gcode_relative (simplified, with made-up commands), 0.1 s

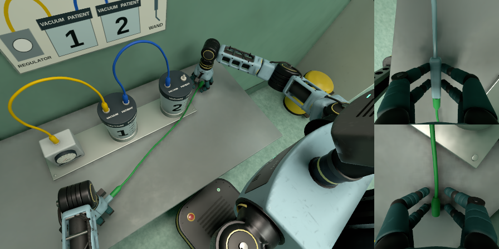R 568 -221 16, -2 5 -100, 94 35 0, 26, tips 18 -21 131, 19 22 131, -19 23 131, -19 -22 131. L 386 428 56, 0 1 -100, 99 15 0, 12, tips 18 12 129, 19 -16 130, -19 -15 130, -19 13 130. Base. Camera 199 343 831, 27 -40 -88, -67 -73 13

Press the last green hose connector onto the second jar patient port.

T1 G91 G1 X0.0 Y0.0 Z0.0 A0.0 B0.0 C0.0 S17.5
T1 M100 (thumb) 0.0 1.5 0.0
T1 M100 (index) 0.0 -1.4 0.0
T1 M100 (middle) 0.0 -1.0 0.0
T1 M100 (ring) 0.0 1.4 0.0
T2 G91 G1 X0.0 Y0.0 Z0.0 A0.0 B0.0 C0.0 S0.0
